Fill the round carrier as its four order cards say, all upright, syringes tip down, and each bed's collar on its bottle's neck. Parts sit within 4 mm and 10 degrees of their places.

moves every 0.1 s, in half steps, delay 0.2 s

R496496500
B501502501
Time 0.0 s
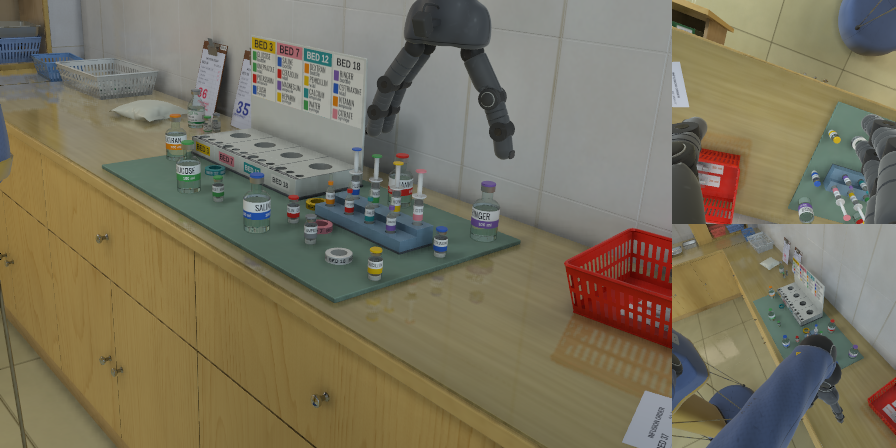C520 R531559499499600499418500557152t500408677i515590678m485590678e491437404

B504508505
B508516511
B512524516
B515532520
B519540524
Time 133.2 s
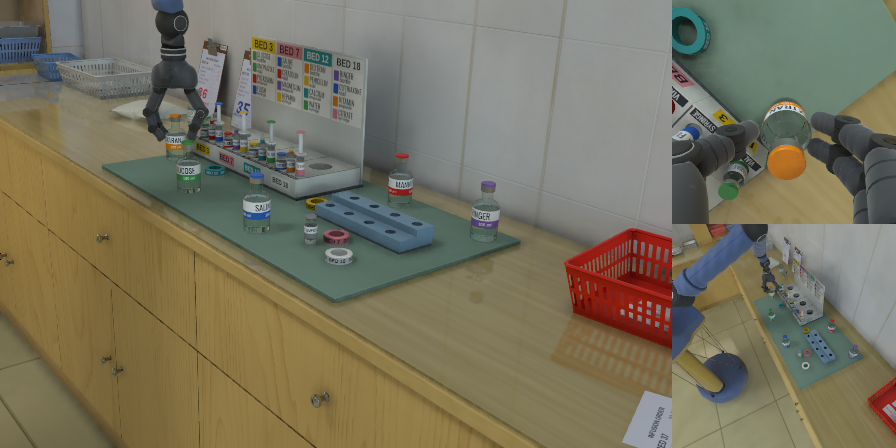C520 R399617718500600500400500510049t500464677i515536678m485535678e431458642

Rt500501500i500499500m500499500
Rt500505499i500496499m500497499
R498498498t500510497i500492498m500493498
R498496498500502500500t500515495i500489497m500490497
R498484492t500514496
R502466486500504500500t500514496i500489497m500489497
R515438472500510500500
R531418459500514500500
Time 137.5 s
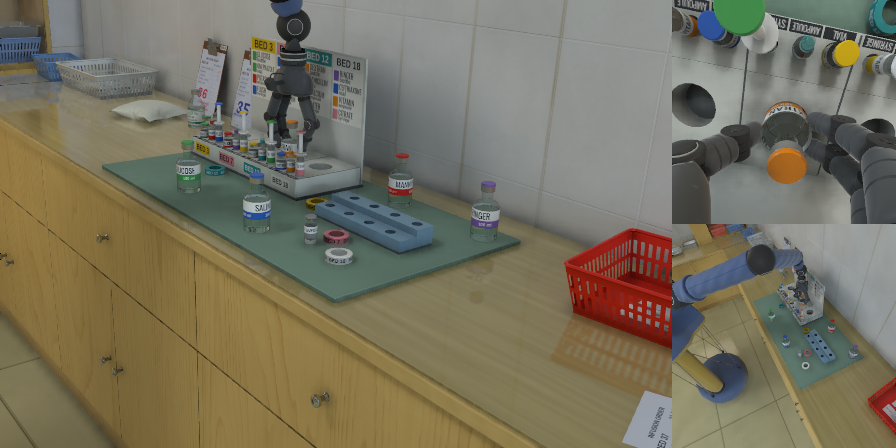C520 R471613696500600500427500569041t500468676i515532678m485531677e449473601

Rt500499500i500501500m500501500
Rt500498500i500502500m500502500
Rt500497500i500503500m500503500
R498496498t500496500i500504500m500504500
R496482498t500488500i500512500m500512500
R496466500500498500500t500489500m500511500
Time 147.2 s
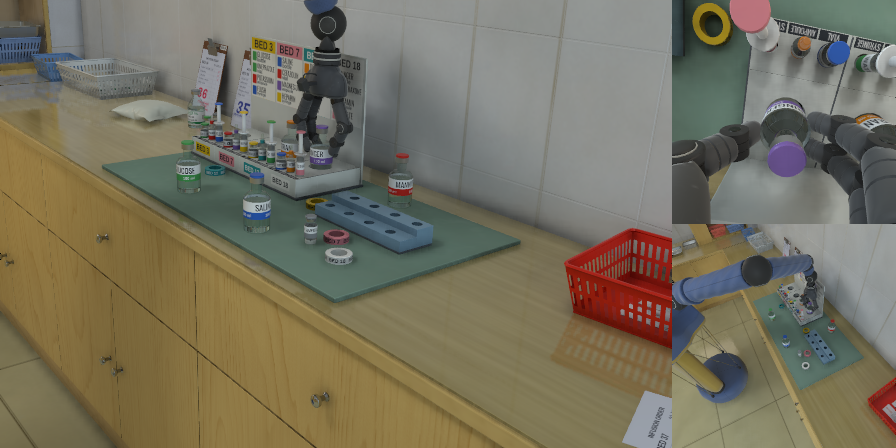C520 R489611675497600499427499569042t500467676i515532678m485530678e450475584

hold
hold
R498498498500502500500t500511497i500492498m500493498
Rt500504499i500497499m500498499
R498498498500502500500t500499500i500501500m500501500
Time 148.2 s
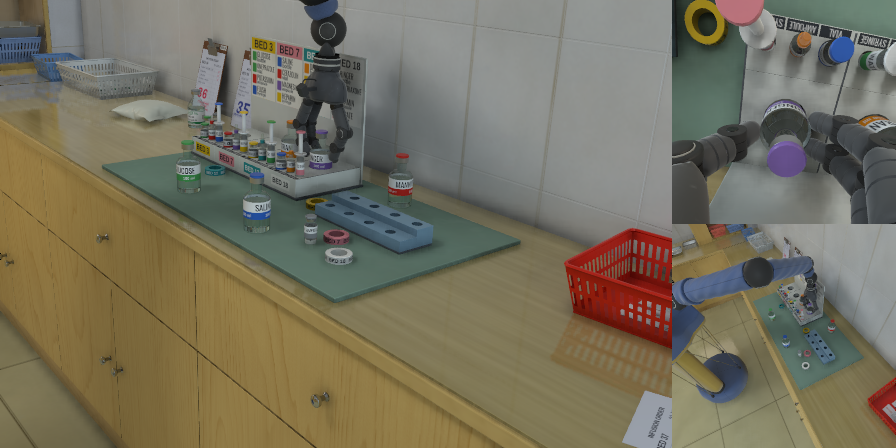C520 R489613675497600499428499570047t500464676i515534678m485532678e451477585

R486450484
R481432471502498498500e483454471
R479424455e471432465
R478424445500500498500e469436459
R476436435e471450447
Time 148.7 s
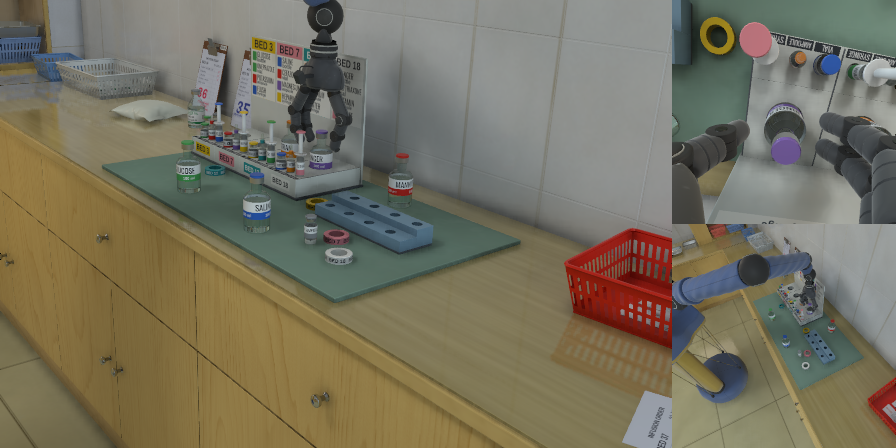C520 R486604672498600500427499569071t500453676i515546678m485545678e448469580

R476448429500500498500e472458441
R474460419e468460435
R469472407e464462431
R463486397e464468429
R461500395e464474429
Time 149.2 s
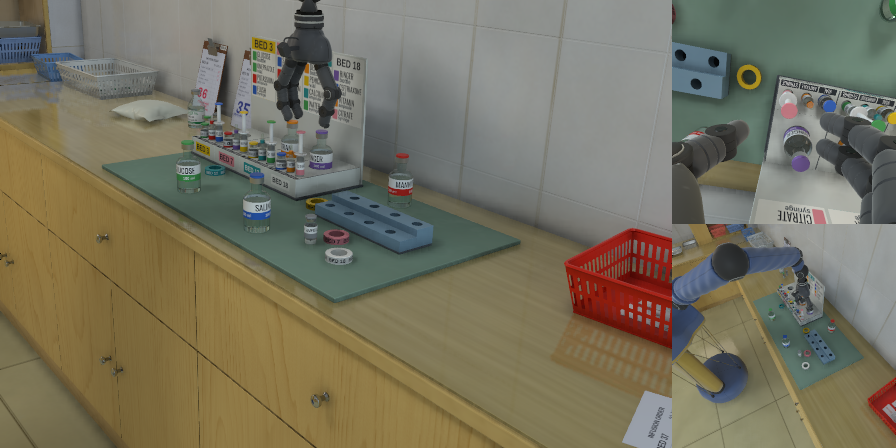C520 R480588654500600501427500569071t500452676i515546678m485546678e438453562

R461510397e466480435
R463518399e468484439
R463524399e468486443
R463528399
R463528403
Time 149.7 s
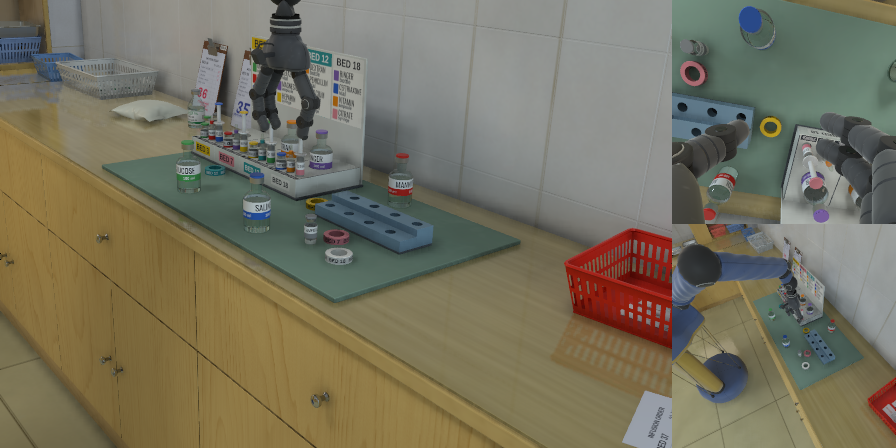C520 R470589627500600501427500568071t500452676i515546678m485546678e426444542

R466526415
R472522431
R483514456
R491506478
hold
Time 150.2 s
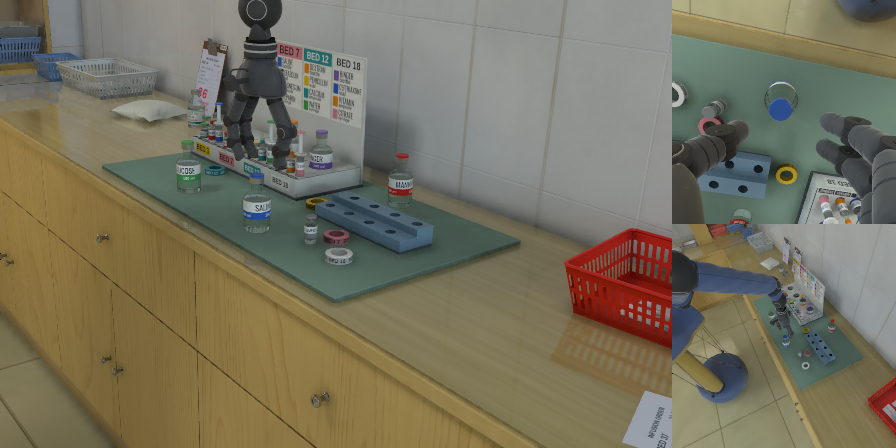C520 R461598603500600501427500568071t500452676i515546678m485546678e417441528

hold
R498496500500502500500
hold
hold
hold
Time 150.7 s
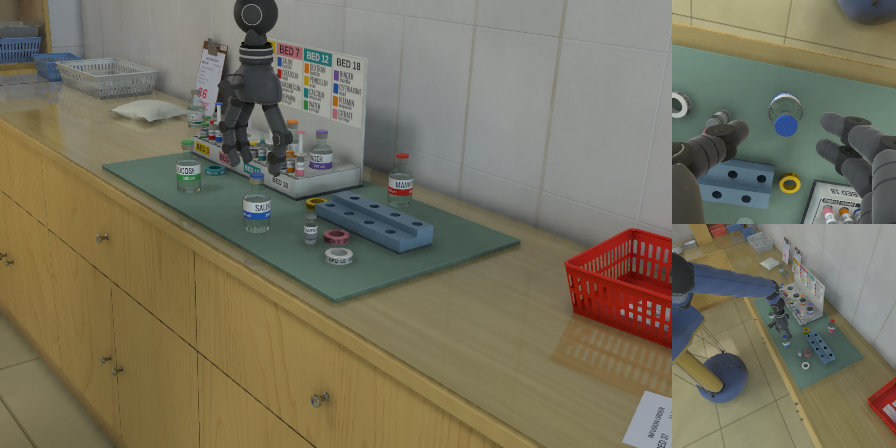C520 R460599600500600500427500569071t500452676i515546678m485546678e415440526

R498498502
hold
R498498502
hold
hold
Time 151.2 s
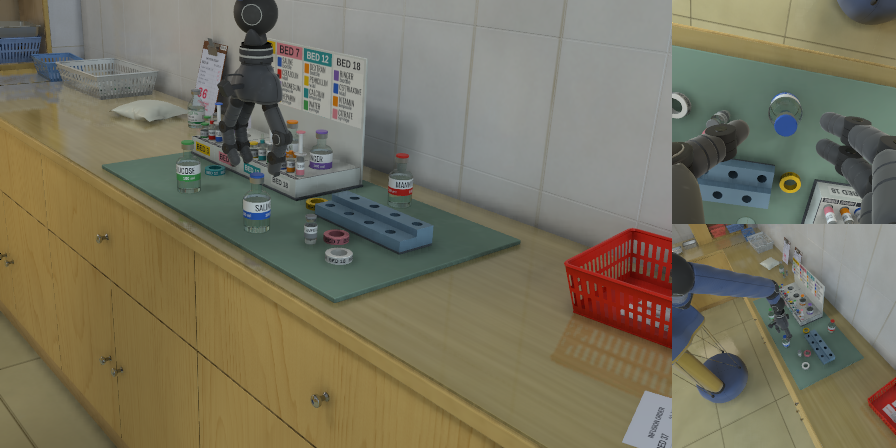C520 R460599600500600500428500569071t500452676i515546678m485546678e415440526

R498518500t500503500i500498500m500498500
R498538502t500505500i500495500m500495500
R500556502t500505500
R500564500t500505500i500495500m500495500
R498556500t500505500i500495500m500495500
R496542502t500505500i500495500
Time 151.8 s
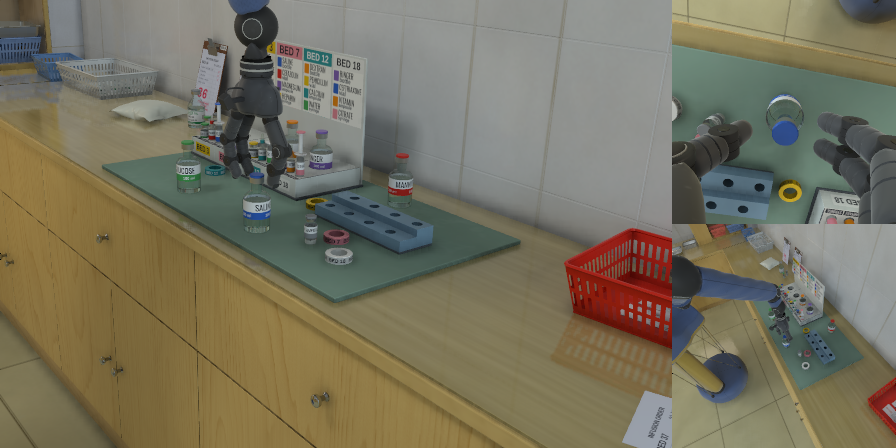C520 R460606600500600500428499569064t500456676i515543678m485542678e420445528

R496524500t500505500i500495500m500496500
R496512498t500505500i500495500m500496500
Rt500505500i500495500m500496500
Rt500505500i500495500m500496500
Rt500499500i500495500m500496500
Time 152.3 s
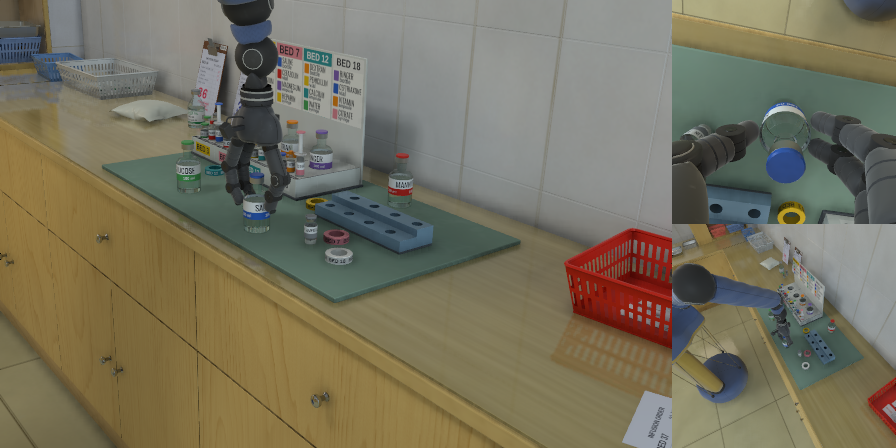C520 R460617600500600500428500569050t500464677i515536678m485536678e426451530

Rt500499500i500501500m500496500
Rt500504499i500498499m500499500
R498496502t500511497i500495498m500496499
R498486504t500516496i500490498m500493498
R498470510i500490498m500491498
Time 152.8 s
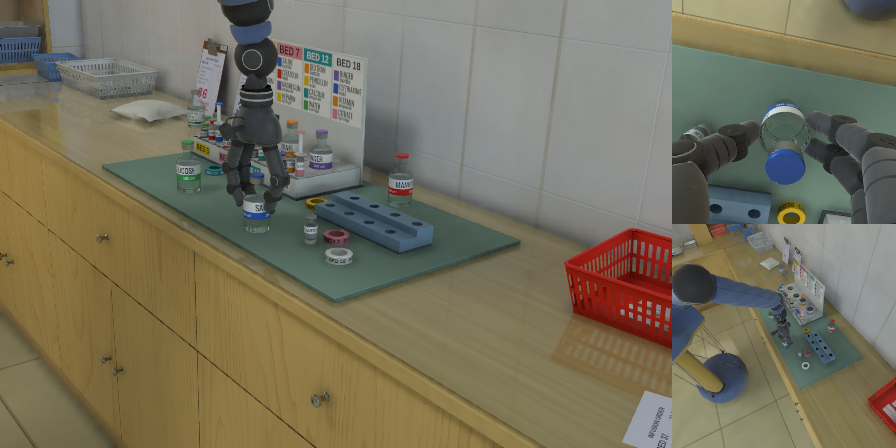C520 R460617600500600500428500569045t500466677i515532678m485533678e426451531

R495452526i500489498m500490498
R495440544i500488497
R494434560
R496432572
R496434582
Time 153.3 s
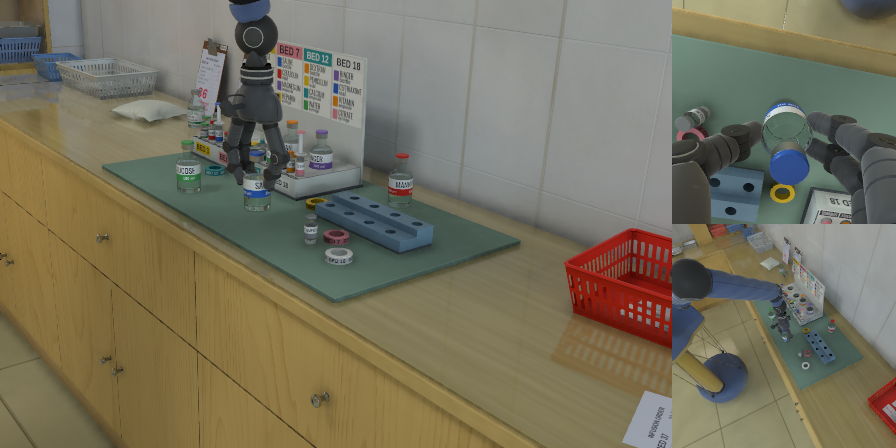C520 R460607607500600500428500569042t500468676i515532678m485533678e424448531

R493436590
R493438594
R493440594
R493444594
R491448596
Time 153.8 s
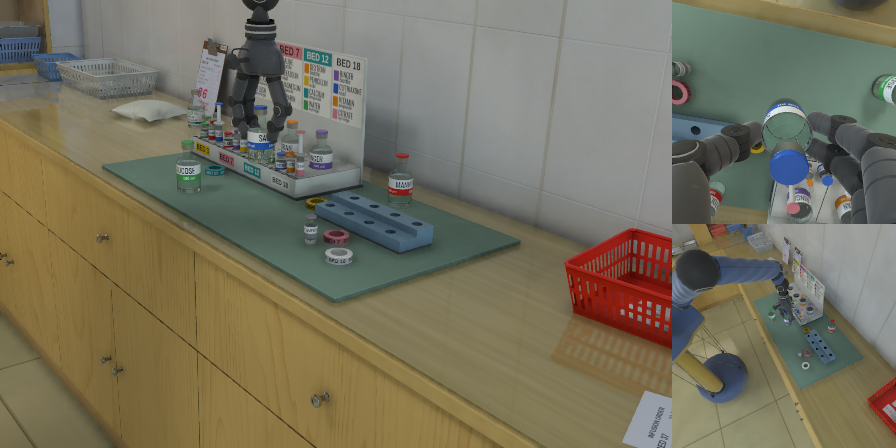C520 R459590631500600500428500569042t500468676i515532678m485533678e427446540

R493452600
R493458602
R491466602
R491472602e534530579
R493484594e532532577
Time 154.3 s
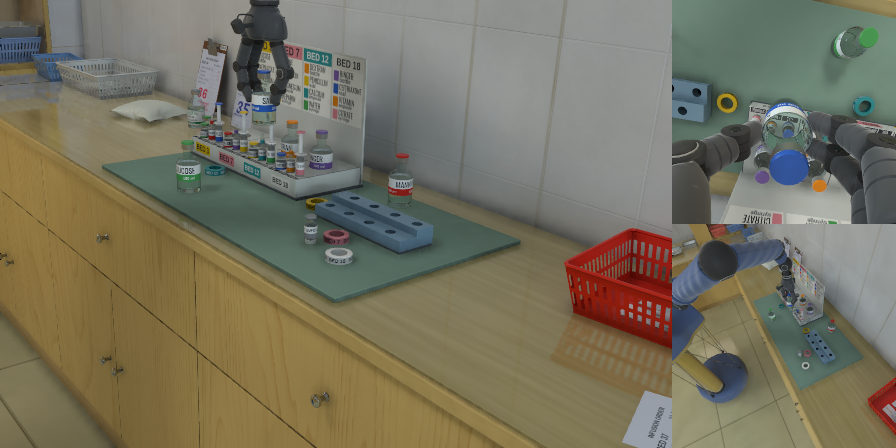C520 R458578659500600500428500569042t500468676i515532678m485533678e434448557

R494494584
R492502578502498500500
R492514574
R492522574
R494530572
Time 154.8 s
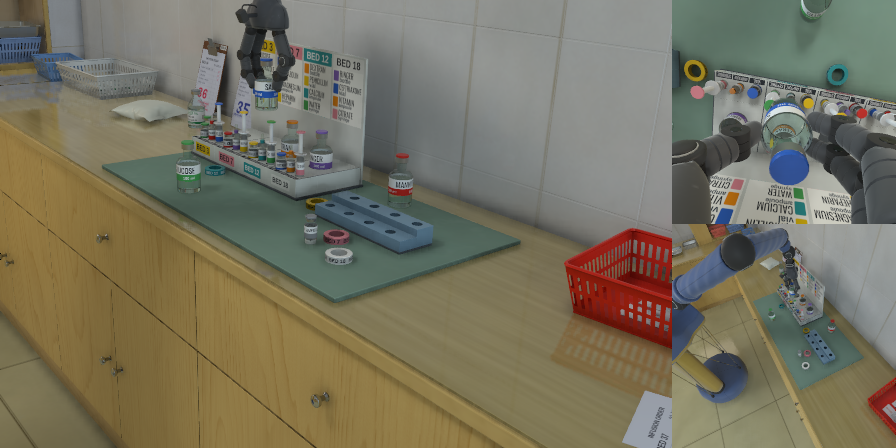C520 R457577683500600499427500569042t500468676i515532678m485533678e440453579

R492538568
R492544566e500514580
R490550566e483494594
R488554566e483500596
R486554562e494520582
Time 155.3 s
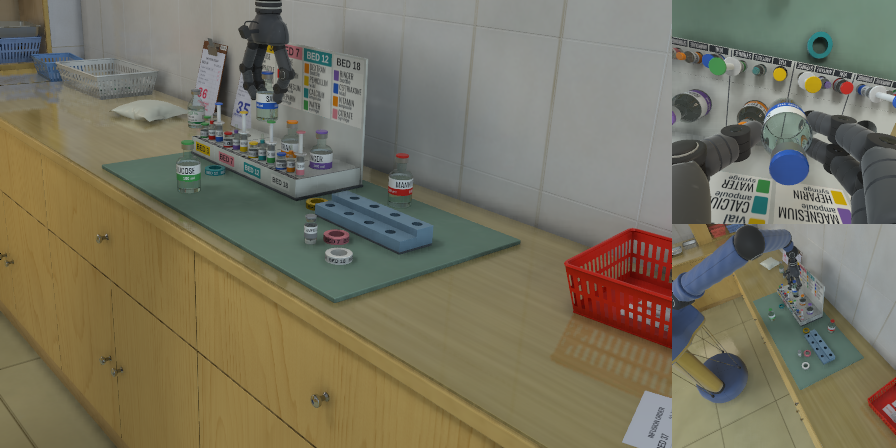C520 R456587701500600499428500569042t500468676i515532678m485533678e441456601

R489552552
R491536534
R493516518
R496502506
hold
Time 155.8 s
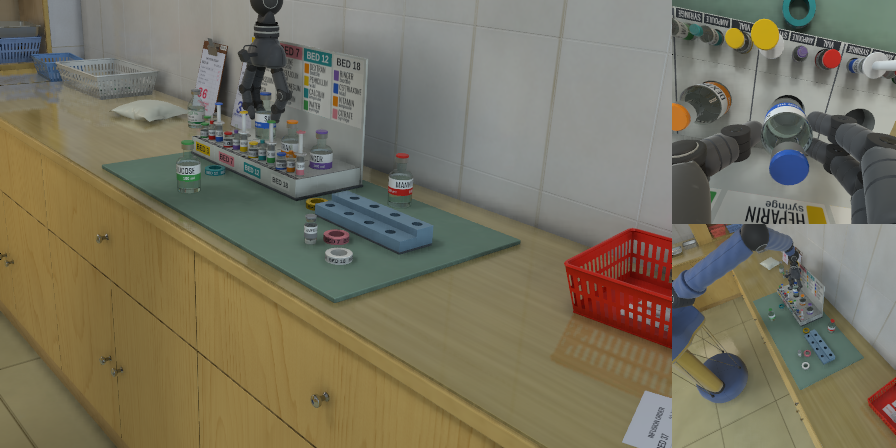C520 R453602717500600499428500569042t500468676i515532678m485533678e438458622

hold
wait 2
Rm500489497
R498494496
hold
R496494496
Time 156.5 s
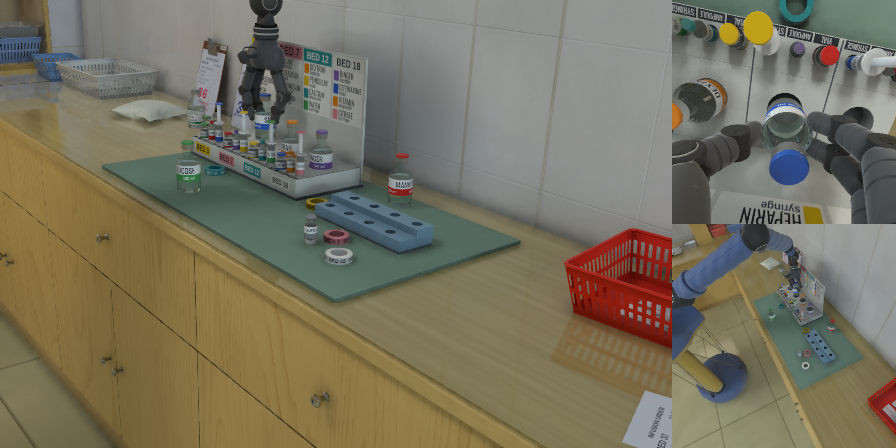C520 R453603718500600500428500569042t500468676i515532678m485533678e438459623

hold
hold
R498502498
R498510498
R496512498
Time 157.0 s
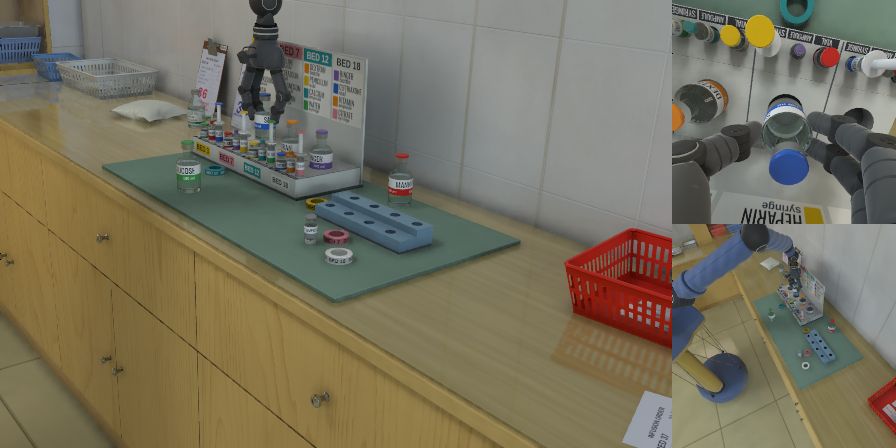C520 R453602717500600500428500569042t500468676i515532678m485533678e438459622

R496512498
R496514498
R498518498
R498522498
R498524498
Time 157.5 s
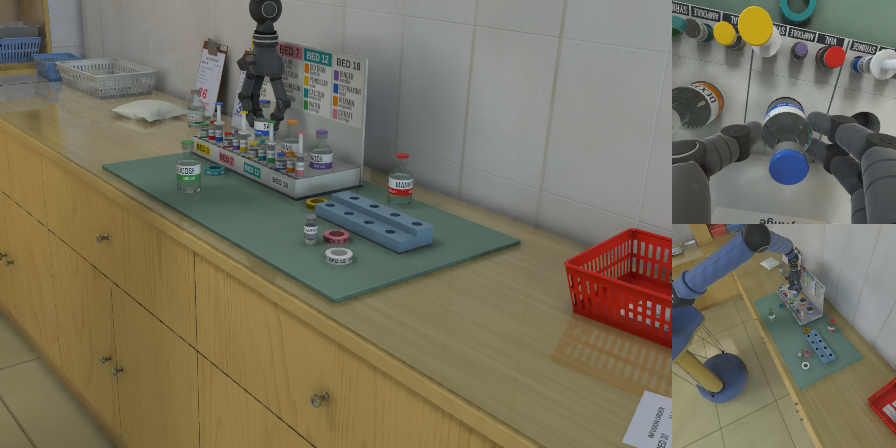C520 R453607717500600500427500569042t500468676i515532678m485533678e439461623

R498518500
R498510498
R496502498
hold
hold
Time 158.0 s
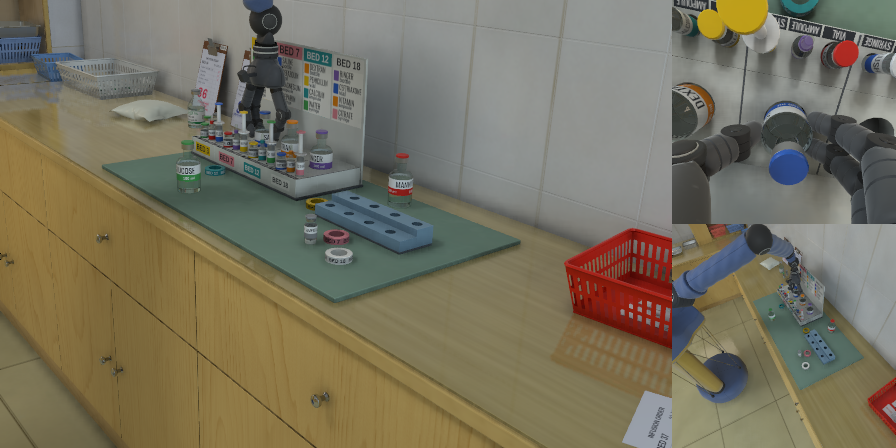C520 R453614717500600500427500569042t500468676i515532678m485532678e440464626

hold
R498498498500498500500t500507499i500495499m500495499
Rt500501500i500499500m500499500
Rt500499500i500502500m500502500
Rt500498500i500503500m500503500
Rt500497500i500504500m500504500
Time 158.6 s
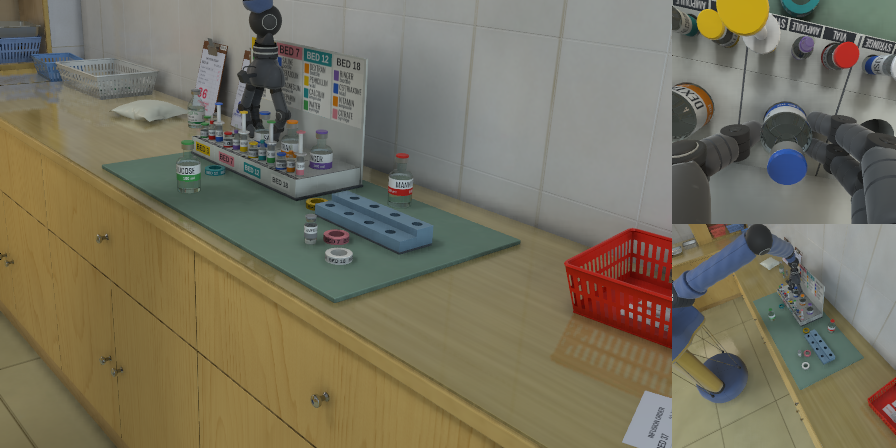C520 R453613717500600500427500568044t500467677i515533678m485533678e440464625

R498496498t500491500i500508500m500508500
R496482498t500487500i500511500m500511500
R492466498500502500500
R484442488
R479422473
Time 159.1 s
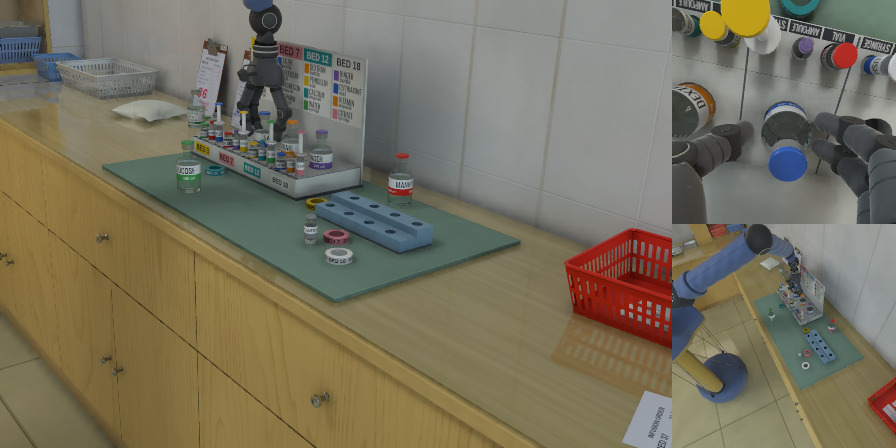C520 R453612717500600500427500568065t500456677i515543678m485543678e440464625

R475414455e506478438
R474420443e508484428
R468436433
R462450427
R458466421
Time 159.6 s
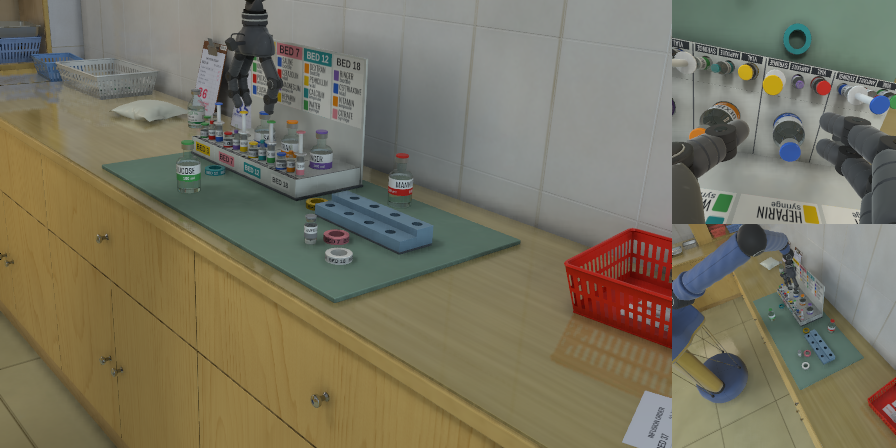C520 R447592707500600501427499569071t500452677i515546678m485546678e440457609

R452484413e492474436
R449500407e486470440
R445510404e498494432
R445522404e506514430
R447528406e506516434
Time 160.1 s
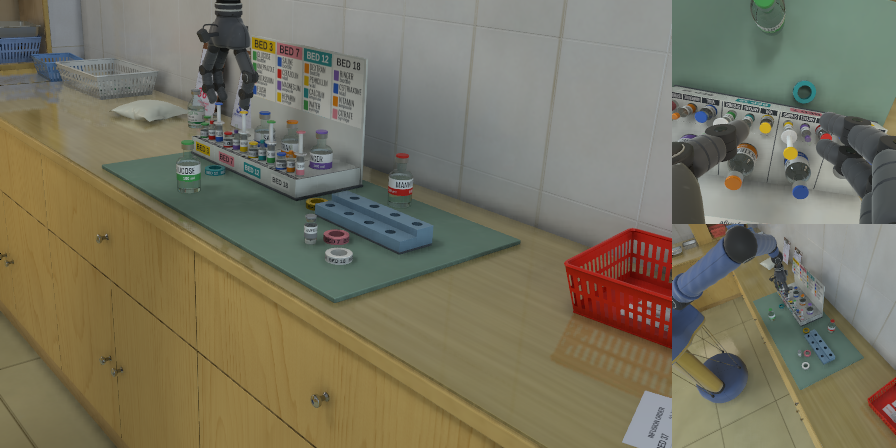C520 R434588684500600501427500569071t500452677i515546678m485546678e439451588

R447532408e502512440
R448532414e499508448
R456526427e497506460
R469518449e499504474
R483510473
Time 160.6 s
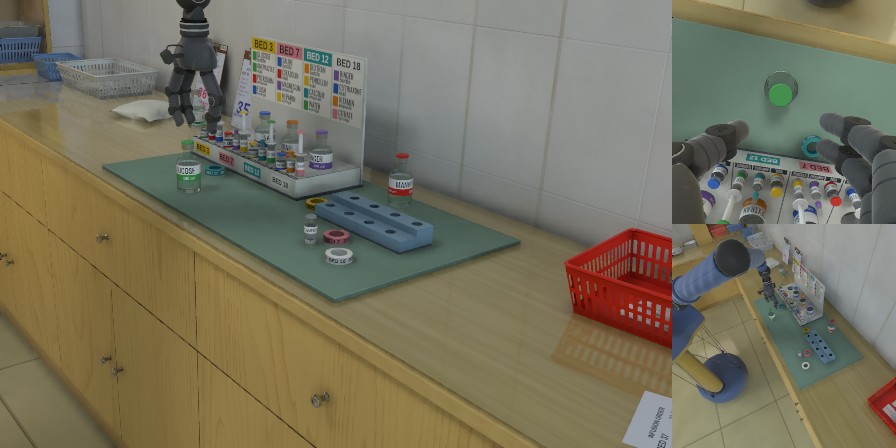C520 R420596660500600501427500569071t500452677i515546678m485546678e439453569

R492502490
hold
hold
R498516498t500503500i500498500m500498500
R498538498t500505500i500495500m500495500
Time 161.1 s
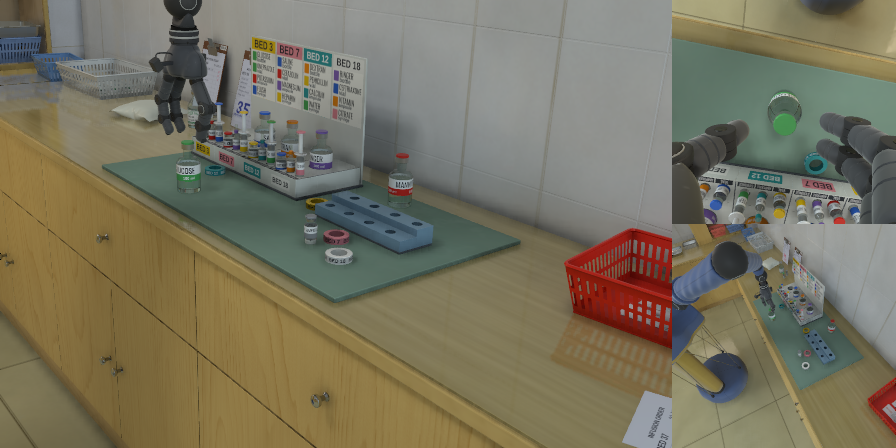C520 R417598655500600500427500569071t500452677i515546678m485546678e439453566

R500556498t500505500
R500562500t500505500i500495500m500495500
R498556500t500505500i500495500m500495500
R496542498t500505500i500495500m500495500
R496524498t500505500i500495500m500495500
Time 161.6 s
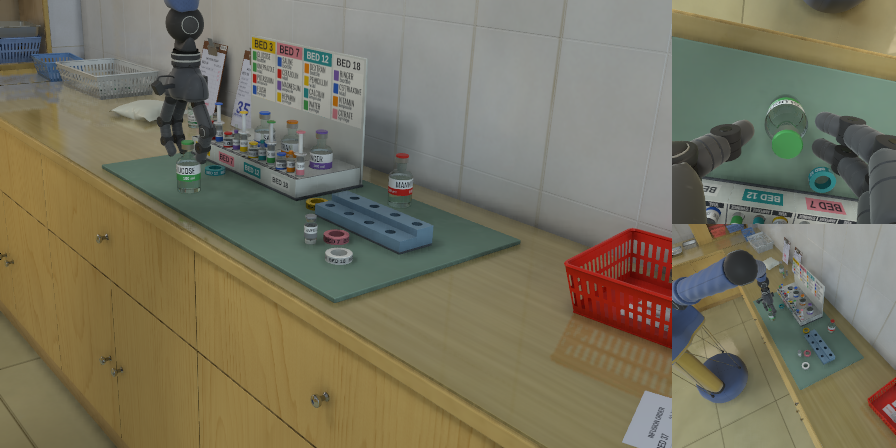C520 R418612655500600500427500568060t500458677i515541678m485541678e444462569

R496510498t500505500i500495500m500495500
R498502498t500505500i500495500m500495500
Rt500505500i500495500m500495500
R498498500t500505500i500501500m500495500
Rt500503499i500499500m500499500
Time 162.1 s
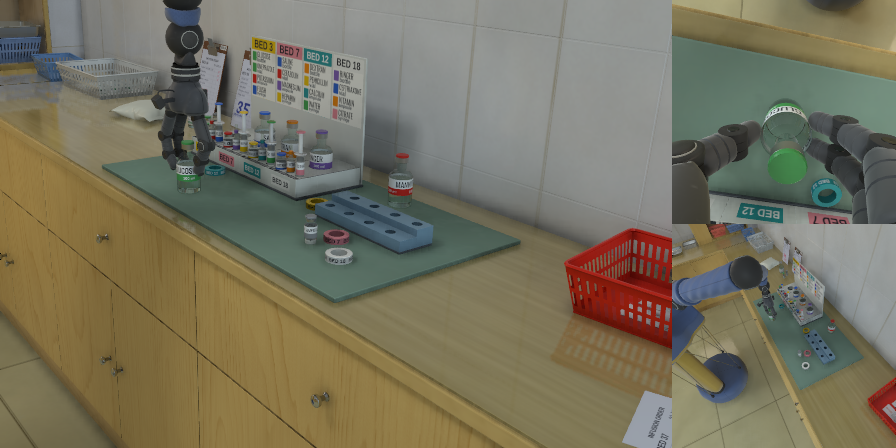C520 R418617655500600500427500568046t500466677i515534678m485534678e447468571

Rt500508498i500494499m500496499
R498496500t500513496i500489498m500491498
R498486502t500514495i500489497m500490497
R498474506t500515496i500489497m500489497
R499456522t500514496i500488497e492480506
R503440540
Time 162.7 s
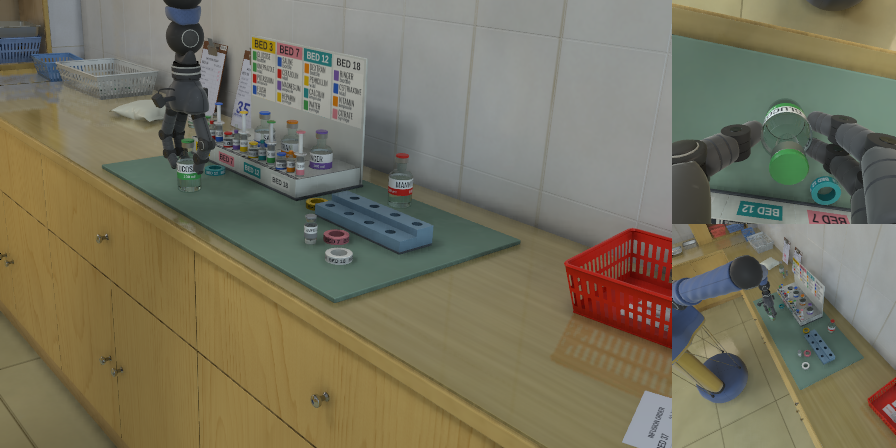C520 R418616655500600500427500568042t500468676i515533678m485532678e447468571

R508434558
R512432570
R516434580e495484548
R518436587e490474558
R519440591e488472566
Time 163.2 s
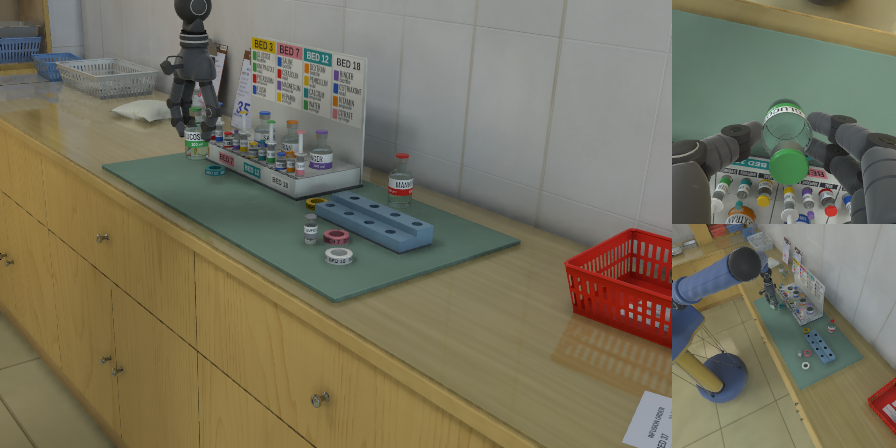C520 R421600670500600500427500569042t500468676i515532678m485532678e445463576

R523446591e484472570
R529454593e482474574
R533464595e480478579
R539478597e482486586
R543492597e483496590
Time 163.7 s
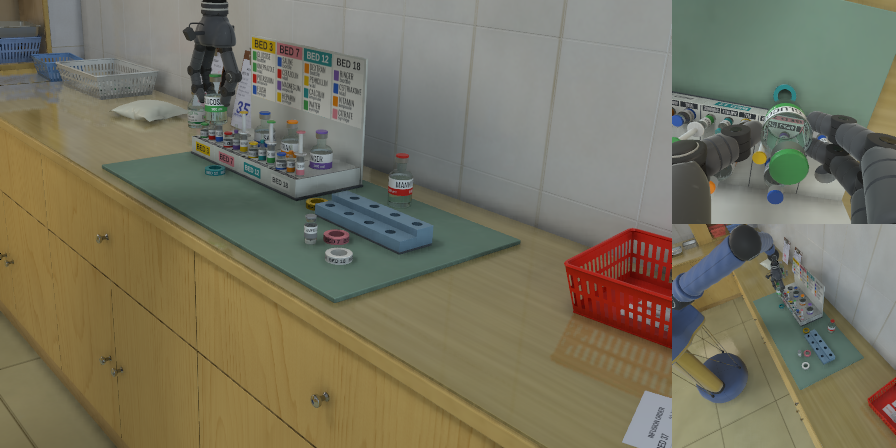C520 R427588693500600499427500569042t500468676i515532678m485532678e440453596

R539510595e483506594
R529526593
R514540586
R500546580
R488548570
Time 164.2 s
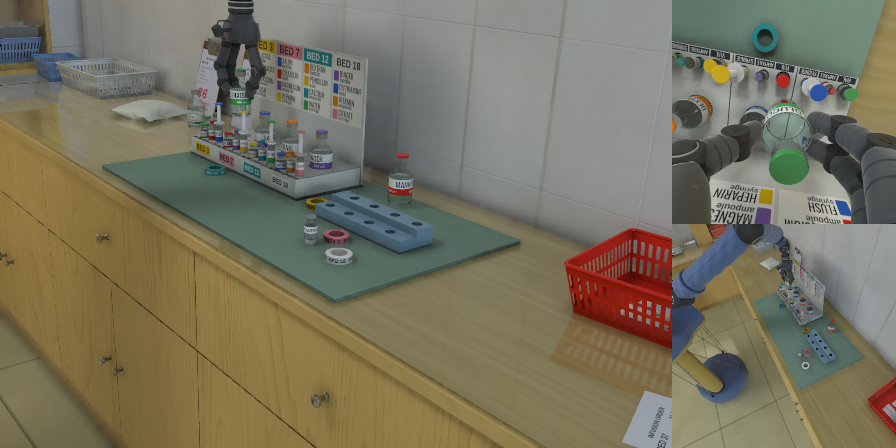C520 R438590723499600499427500569042t500468676i515532678m485532678e434451622

R482544556
R485530536
R489516518
hold
hold
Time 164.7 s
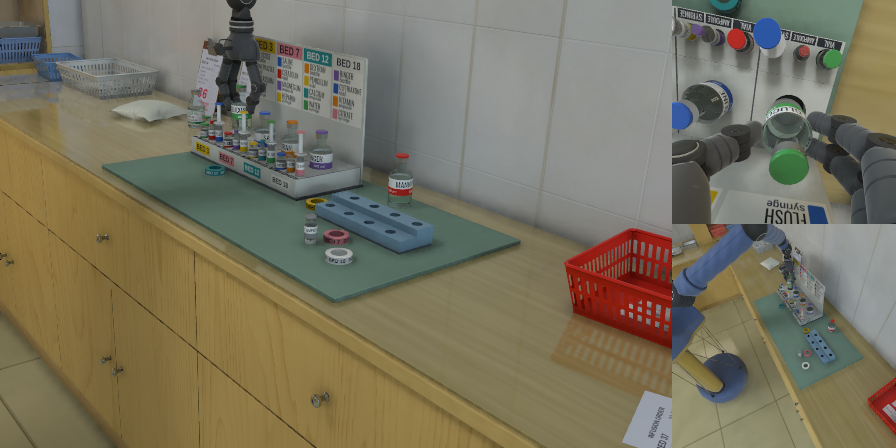C520 R436602738500600499428501569042t500468676i515532678m485532678e430458642

hold
hold
R496504498
R494510498
R496510498
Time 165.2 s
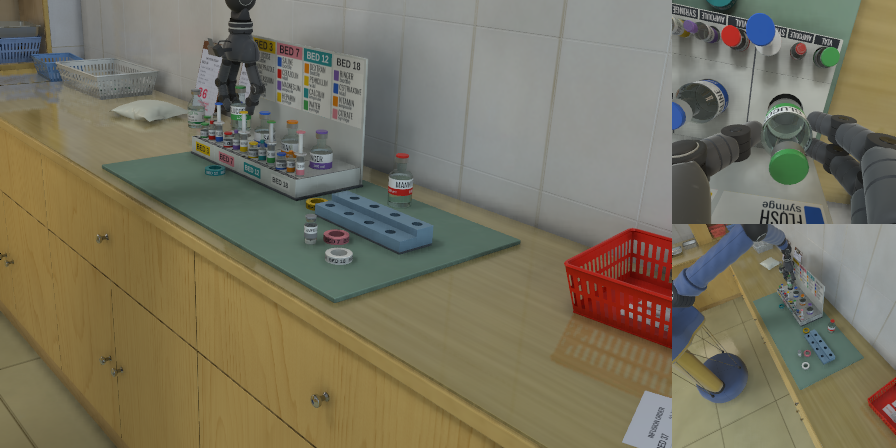C520 R436602739500600500428500569042t500468676i515532678m485532678e430458643

R498510498
R498514496
R496520498
R496524498
R498524498
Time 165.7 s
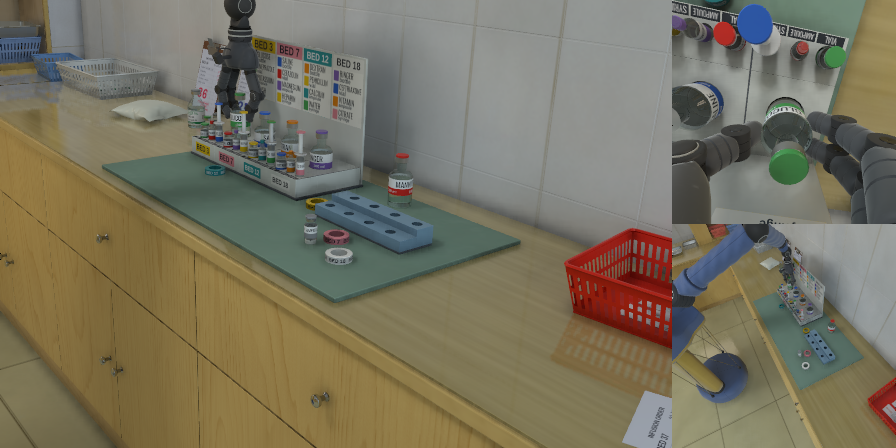C520 R435607739500600500428500569042t500468676i515532678m485532678e431460644

R500518498
R498510498
R496502498
hold
hold
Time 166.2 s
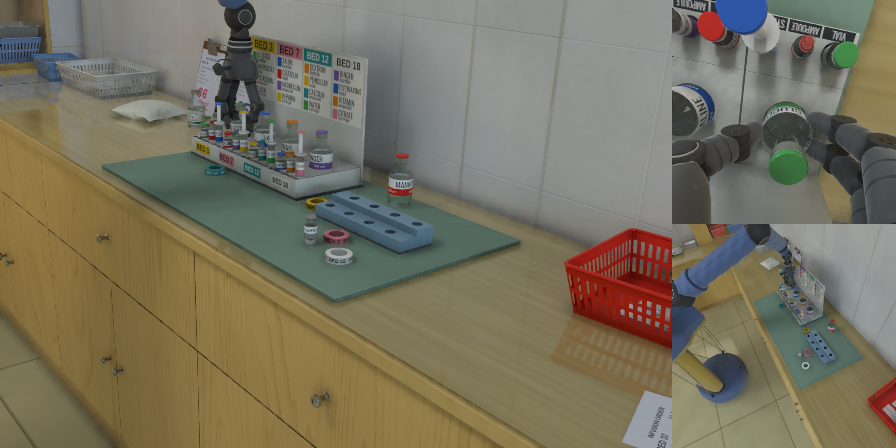C520 R435613739500600500428500569042t500468676i515532678m485532678e431464646

hold
R498498498500498500500t500507499i500494499m500494499
Rt500501500i500499500m500499500
Rt500499500i500502500m500502500
Rt500498500i500503500m500503500
Rt500497500i500504500m500504500
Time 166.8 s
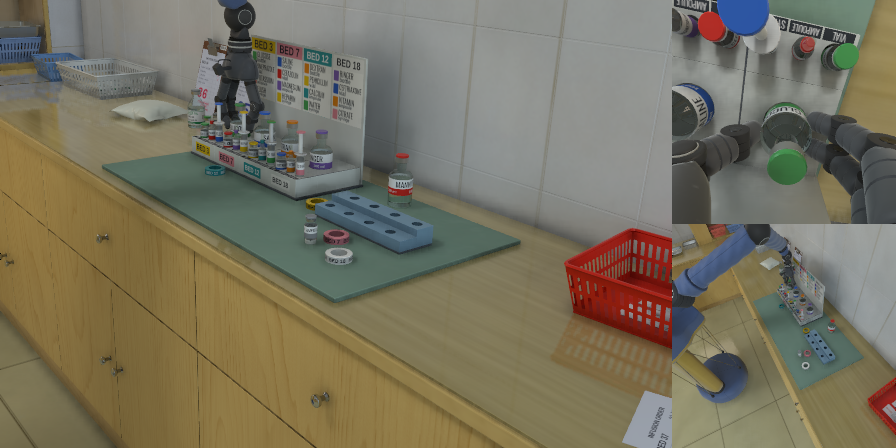C520 R435613739500600500427500568044t500467677i515533678m485533678e431464646

R498494498t500491500i500508500m500508500
R498480500t500491500
R494464498
R484438490
R475416475
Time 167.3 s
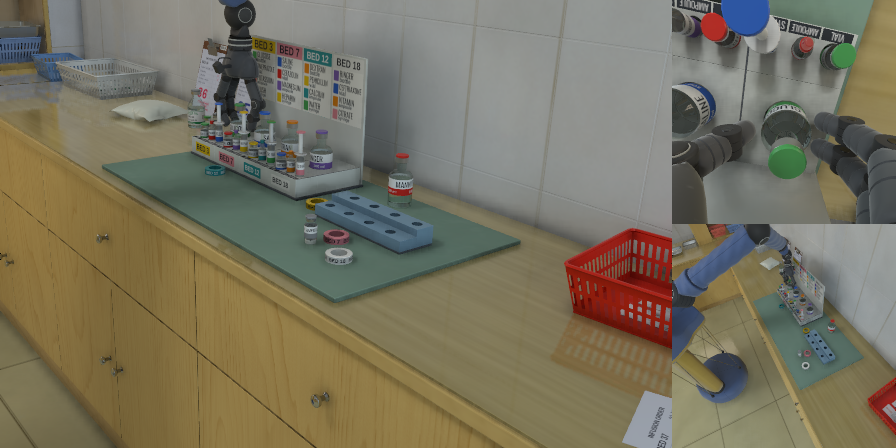C520 R435612739500600500427500568059t500459677i515540678m485540678e431463646

R465410457m500501500
R460418439
R458436425
R460458417
R465492411
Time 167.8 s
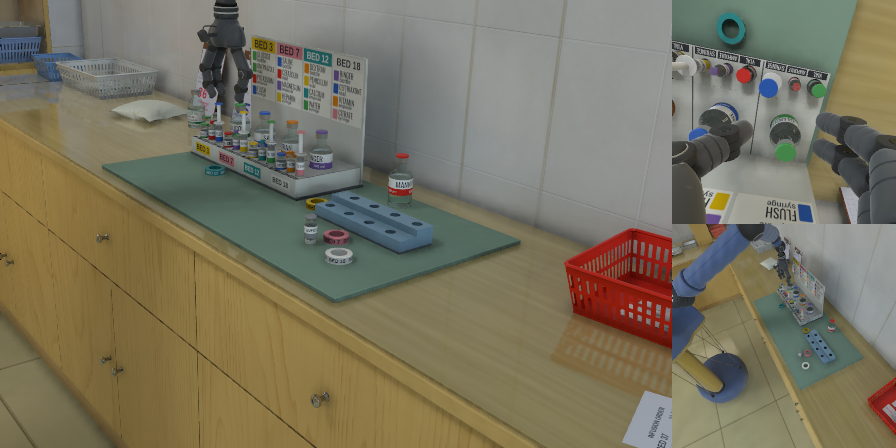C520 R427591728500600501427499568063t500456677i515542678m485542678e431452632

R471522411
R484554418
R496574426
R506586436
R514590444
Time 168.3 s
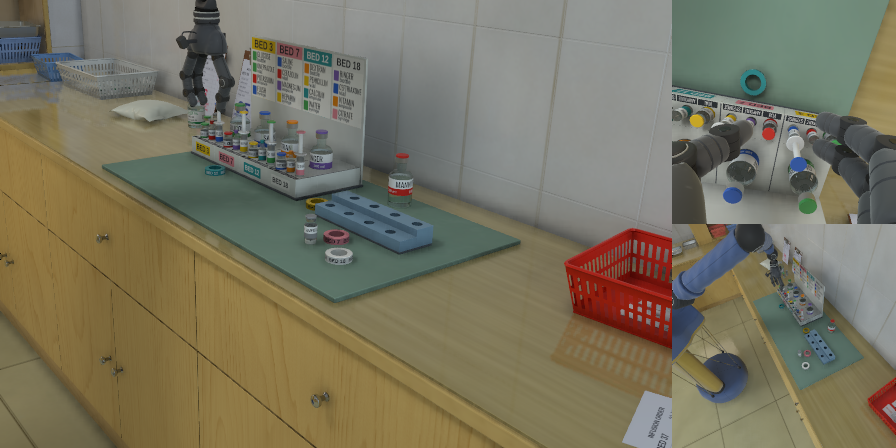C520 R421596706500600501427500568063t500456677i515542678m485542678e438454612

R519588453
R519582461500502500500
R515558472
R508532484
R502512492
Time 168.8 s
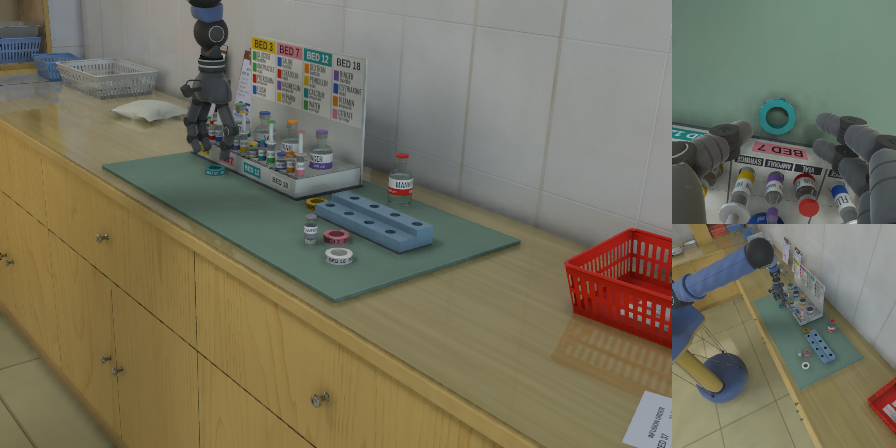C520 R425620693499600500427500569063t500456677i515542678m485542678e447469607

hold
hold
hold
R498510500t500504500i500496500m500496500e500504514
R498524500t500505500i500495500m500495500
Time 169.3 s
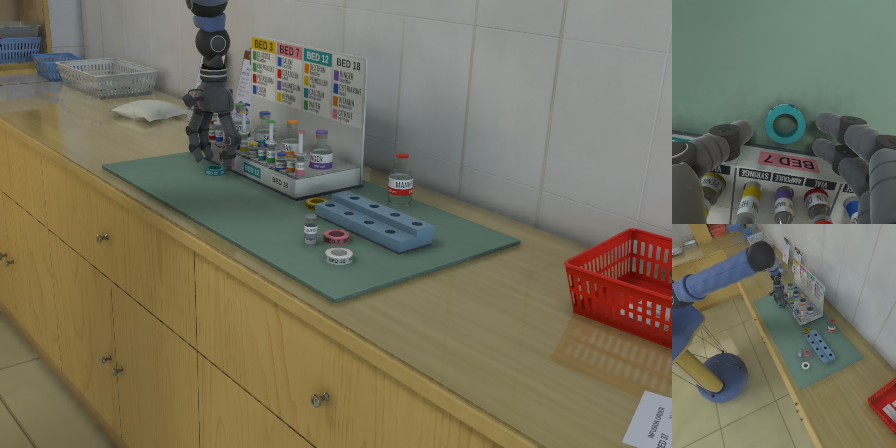C520 R426623691500600500427500569063t500456677i515542678m485542678e448472606

R498524498t500505500i500495500
R498516498t500505500i500495500m500495500
R498506498t500505500i500495500m500495500
Rt500505500i500495500m500495500
Rt500506500m500495500
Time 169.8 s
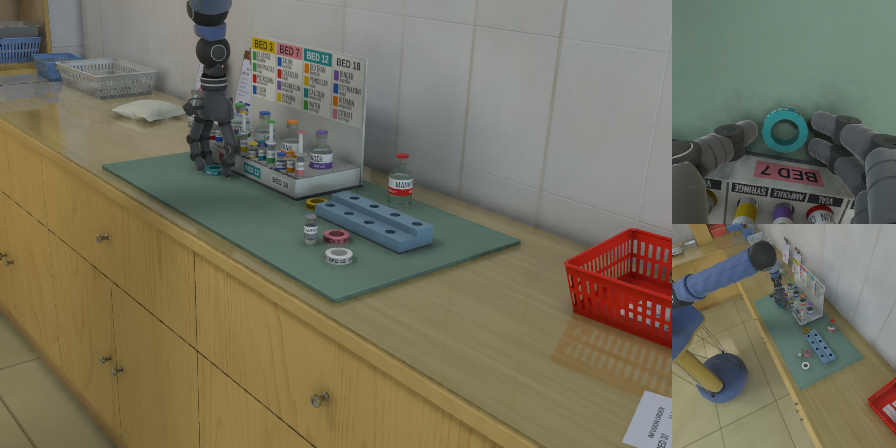C520 R426628692500600500427500569053t500461677i515537678m485536678e448474609

Rt500506500i500495500m500495500
Ri500495500m500496500
Rt500507499i500495500m500496500
Ri500495500m500496500
Rt500507499i500495500m500496500
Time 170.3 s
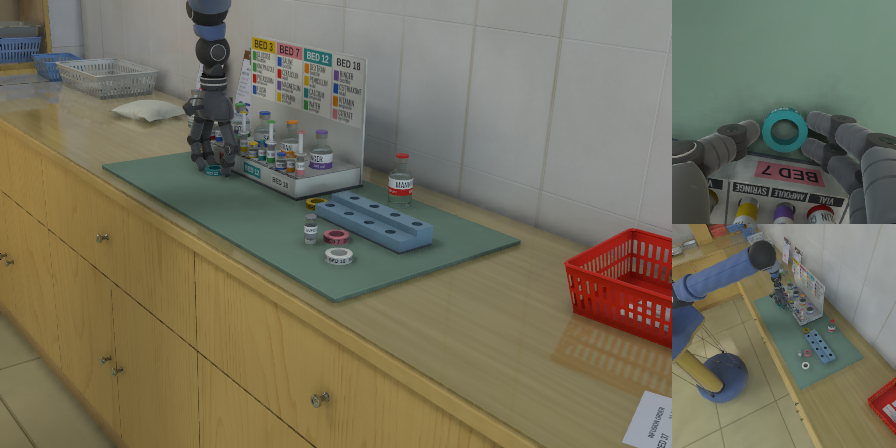C520 R426628691500600499427500569045t500464677i515532678m485529678e448473610

R498500498t500501500i500495500m500501500
R500498498i500494500m500501500
R500492498t500501500i500499500m500499500
R500486496t500505499i500497499m500496499
R498476492t500507498i500497498m500495499
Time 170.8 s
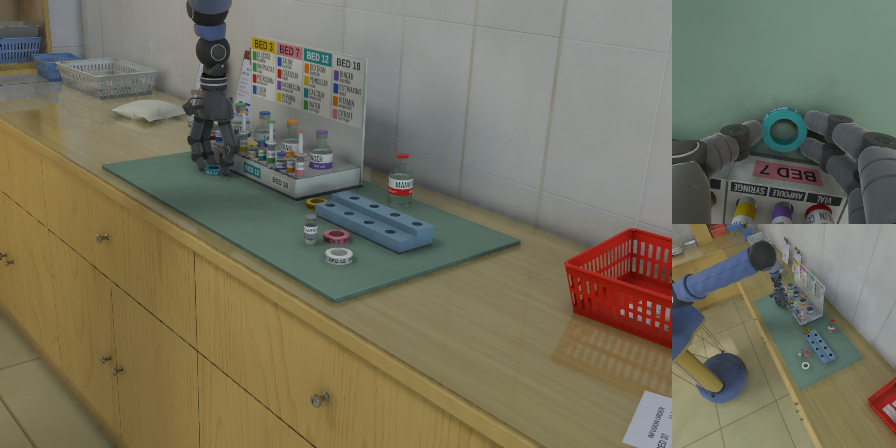C520 R426628692499600500427500569040t500467677i515530679m485529678e448474609

R500466486
R507450478i500496499e509508450
R513438472t500504499m500497499e506500442
R517430470m500496499e485454458
R523420471498498498500t500505499e459400481
